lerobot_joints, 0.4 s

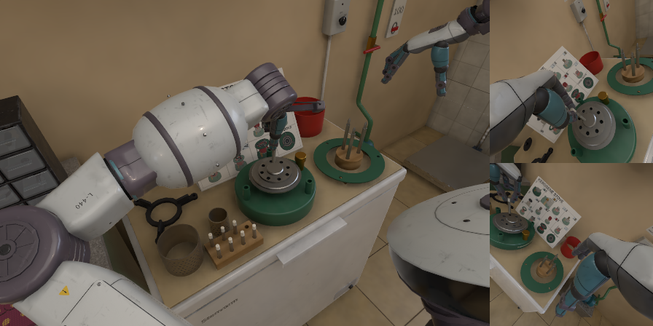R joints 37 104 31 111 110 -76 9, 595 -439 323, -1 -1 -100, 94 34 -1, 119, tips 21 -14 152, 30 130 154, 6 130 155. L joints 148 37 -86 117 80 -73 57, 674 -36 239, 6 -3 -100, -88 46 -7, 0, tips 21 -46 153, 25 -69 155, 9 -56 79. Torso joints 272. Camera 143 308 720, 68 -33 -66, -48 -88 -5
{"right_j1.pos": 36.9, "right_j2.pos": 104.2, "right_j3.pos": 30.6, "right_j4.pos": 111.0, "right_j5.pos": 110.0, "right_j6.pos": -76.3, "right_j7.pos": 9.4, "right_grip.pos": 100, "right_thumb_x.pos": 21.3, "right_thumb_y.pos": -13.6, "right_thumb_z.pos": 151.9, "right_index_x.pos": 30.0, "right_index_y.pos": 129.6, "right_index_z.pos": 153.6, "right_middle_x.pos": 5.7, "right_middle_y.pos": 130.3, "right_middle_z.pos": 154.5, "left_j1.pos": 148.3, "left_j2.pos": 37.1, "left_j3.pos": -85.7, "left_j4.pos": 116.9, "left_j5.pos": 79.6, "left_j6.pos": -73.4, "left_j7.pos": 57.2, "left_grip.pos": 0, "left_thumb_x.pos": 21.3, "left_thumb_y.pos": -45.5, "left_thumb_z.pos": 152.7, "left_index_x.pos": 24.7, "left_index_y.pos": -69.4, "left_index_z.pos": 154.5, "left_middle_x.pos": 8.9, "left_middle_y.pos": -55.7, "left_middle_z.pos": 78.8, "t1.pos": 272.4}

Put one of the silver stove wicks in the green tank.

{"right_j1.pos": 37.0, "right_j2.pos": 104.1, "right_j3.pos": 30.6, "right_j4.pos": 111.1, "right_j5.pos": 110.0, "right_j6.pos": -76.3, "right_j7.pos": 9.5, "right_grip.pos": 100, "right_thumb_x.pos": 21.2, "right_thumb_y.pos": -13.5, "right_thumb_z.pos": 151.9, "right_index_x.pos": 30.0, "right_index_y.pos": 129.5, "right_index_z.pos": 153.6, "right_middle_x.pos": 5.7, "right_middle_y.pos": 130.2, "right_middle_z.pos": 154.5, "left_j1.pos": 146.4, "left_j2.pos": 31.4, "left_j3.pos": -88.2, "left_j4.pos": 113.7, "left_j5.pos": 74.1, "left_j6.pos": -72.7, "left_j7.pos": 61.9, "left_grip.pos": 0, "left_thumb_x.pos": 22.3, "left_thumb_y.pos": -55.9, "left_thumb_z.pos": 149.7, "left_index_x.pos": 26.3, "left_index_y.pos": -59.2, "left_index_z.pos": 151.1, "left_middle_x.pos": 8.9, "left_middle_y.pos": -54.8, "left_middle_z.pos": 79.3, "t1.pos": 272.6}
